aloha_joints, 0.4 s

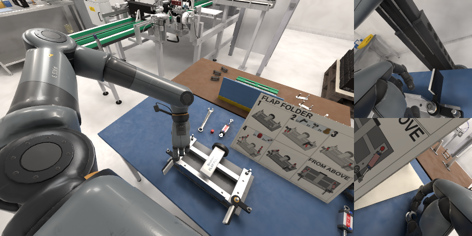R joints 58 64 -116 48 17 30 81, 621 -486 0, 0 0 -100, 91 42 0, 8, tips 17 28 108, 25 61 109, 6 44 74, -13 40 66. L joints 79 79 -95 125 128 -65 -102, 359 179 132, 1 -4 -100, 82 57 -2, 17, tips 17 -23 108, 26 -69 109, 6 -44 75, -13 -40 66. Torso joints 755. Base. Head 31 49. Camera 117 40 657, 56 34 -76, 52 -86 0
[1.388, 1.378, -1.663, 2.184, 2.227, -1.134, -1.779, 0.18, 0.017, -0.023, 0.108, 0.026, -0.069, 0.109, 0.006, -0.044, 0.075, -0.013, -0.040, 0.066, 1.011, 1.117, -2.027, 0.837, 0.295, 0.526, 1.419, 0.08, 0.017, 0.028, 0.108, 0.025, 0.061, 0.109, 0.006, 0.044, 0.074, -0.013, 0.040, 0.066, 0.755, 0.000, 0.000, 0.000, 0.542, 0.856]

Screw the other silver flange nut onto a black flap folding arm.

[1.388, 1.379, -1.664, 2.185, 2.226, -1.133, -1.778, 0.18, 0.017, -0.023, 0.108, 0.026, -0.070, 0.109, 0.006, -0.044, 0.074, -0.013, -0.041, 0.066, 1.103, 1.218, -2.063, 0.948, 0.227, 0.523, 1.481, 0.00, 0.018, 0.034, 0.106, 0.025, 0.054, 0.106, 0.006, 0.044, 0.070, -0.013, 0.040, 0.062, 0.756, 0.000, 0.000, 0.000, 0.542, 0.856]
